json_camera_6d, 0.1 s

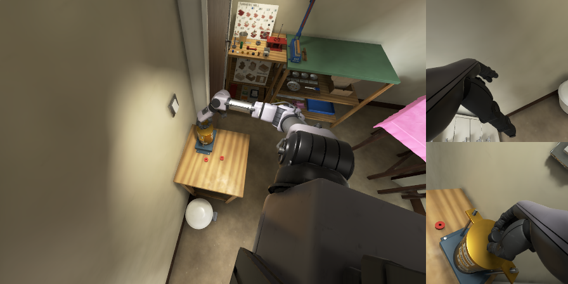R -51 -97 886, -1 49 87, -96 23 -14, 18, tips 17 29 124, 22 65 126, 5 60 123, -12 43 56, -28 40 51. L -124 644 548, 0 45 89, 99 14 -7, 96, tips 15 12 123, 26 -105 124, 5 -106 125, -16 -106 122, -40 -102 103. Base. Head -67 63. Camera 944, 0 -45 -89
{"right": {"position": [-0.051, -0.097, 0.886], "rotation": [0.275, 0.841, -0.465, -0.961, 0.235, -0.144], "gripper": 0.018, "thumb": [0.017, 0.029, 0.124], "index": [0.022, 0.065, 0.126], "middle": [0.005, 0.060, 0.123], "ring": [-0.012, 0.043, 0.056], "little": [-0.028, 0.040, 0.051]}, "left": {"position": [-0.124, 0.644, 0.548], "rotation": [0.151, -0.883, 0.444, 0.988, 0.136, -0.067], "gripper": 0.096, "thumb": [0.015, 0.012, 0.123], "index": [0.026, -0.105, 0.124], "middle": [0.005, -0.106, 0.125], "ring": [-0.016, -0.106, 0.122], "little": [-0.040, -0.102, 0.103]}, "base": [0.000, 0.000, 0.000], "head": [-1.171, 1.106]}

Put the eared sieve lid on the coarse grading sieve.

{"right": {"position": [-0.051, -0.097, 0.886], "rotation": [0.275, 0.841, -0.465, -0.961, 0.235, -0.144], "gripper": 0.019, "thumb": [0.017, 0.030, 0.124], "index": [0.022, 0.065, 0.126], "middle": [0.005, 0.060, 0.123], "ring": [-0.012, 0.043, 0.056], "little": [-0.027, 0.039, 0.051]}, "left": {"position": [-0.124, 0.644, 0.548], "rotation": [0.152, -0.883, 0.444, 0.988, 0.136, -0.067], "gripper": 0.096, "thumb": [0.015, 0.012, 0.123], "index": [0.026, -0.105, 0.124], "middle": [0.005, -0.106, 0.125], "ring": [-0.016, -0.106, 0.122], "little": [-0.040, -0.102, 0.103]}, "base": [0.000, 0.000, 0.000], "head": [-1.170, 1.106]}
